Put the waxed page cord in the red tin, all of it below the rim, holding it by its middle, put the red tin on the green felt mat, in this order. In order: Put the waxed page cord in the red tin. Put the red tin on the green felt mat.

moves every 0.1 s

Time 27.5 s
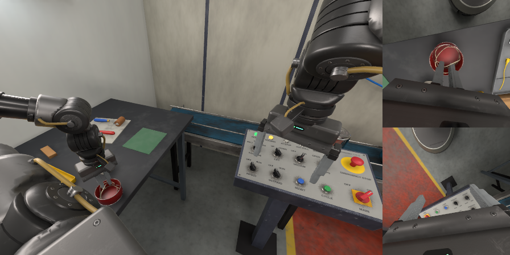C535 R553576312500600500423500564110e575495250 L422633341500600500431500427013e376535314

L500474500500487500500
L500485500500491500500e498496494
L500494499
hold
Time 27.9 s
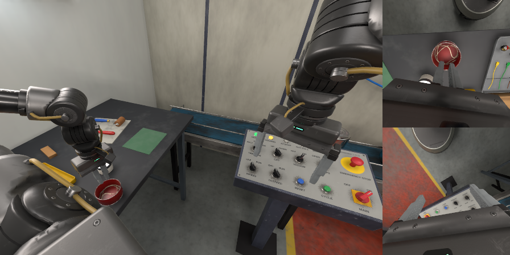C535 R553576312500600500423500564110e575495250 L422628341500600500439500420013e376532311

hold
hold
hold
hold
L500503500500500500540
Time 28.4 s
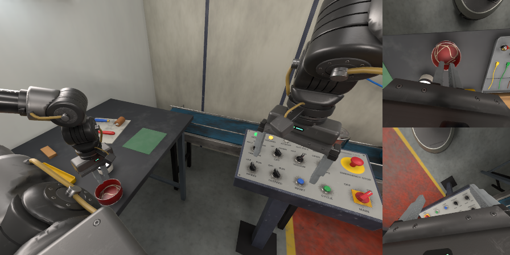C535 R553576312500600500423500564110e575495250 L422628341500600500439500421013e376532311

L500507500500500500540
L501509500500500500540
L501509500500500500540
L500508500500500500540
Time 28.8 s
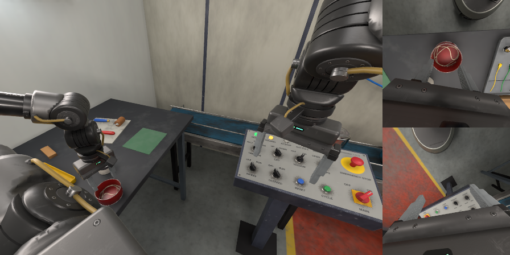C535 R553576312500600500423500564110e575495250 L422631341500600500439500421067e376534313

L500508500500500500540
L500508500500500500536
L500508500
L500508500
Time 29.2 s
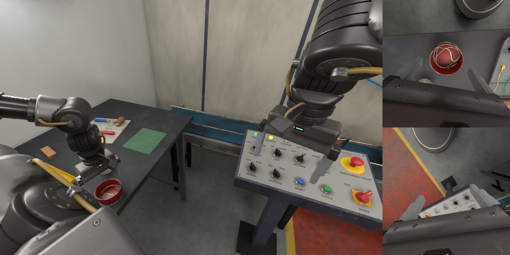C535 R553576312500600500423500564110e575495250 L422635341500600500439500421110e376535314

L500510500
L501517500
L500524500
L500526500
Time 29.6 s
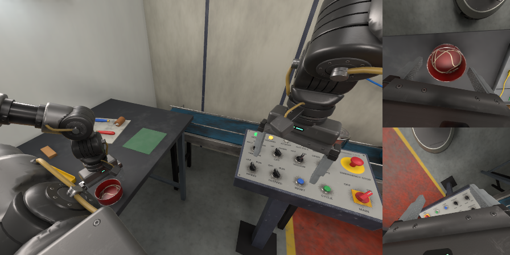C535 R553576312500600500423500564110e575495250 L422643341500600500439500421110e377539317

L500522500
L500513499
hold
hold
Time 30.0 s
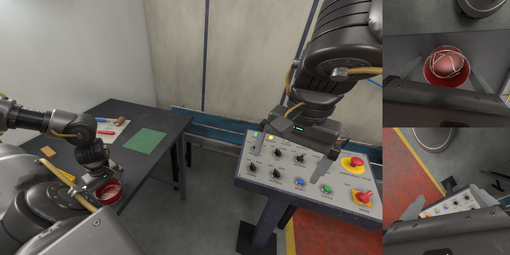C535 R553576312500600500423500564110e575495250 L422648341500600500439500421110e377542320

L501499500500500500496
L501500500
hold
L500500500500500500496
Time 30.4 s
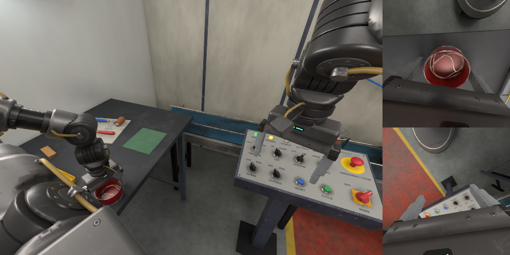C535 R553576312500600500423500564110e575495250 L422648341500600500439500421102e377542320

hold
L500499499500500500496
hold
L500500500500500500496
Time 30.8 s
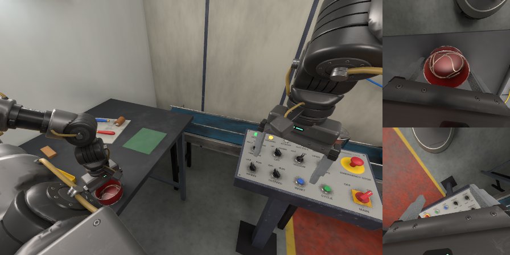C535 R553576312500600500423500564110e575495250 L422647341500600500439500421094e377542320

hold
L500500500500500500496
hold
L500500500500500500496
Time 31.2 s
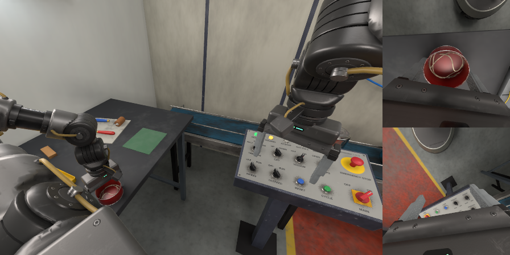C535 R553576312500600500423500564110e575495250 L422648341500600500439500421089e377542320

hold
hold
hold
L500500499500500500496
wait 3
L500484500
L501468502
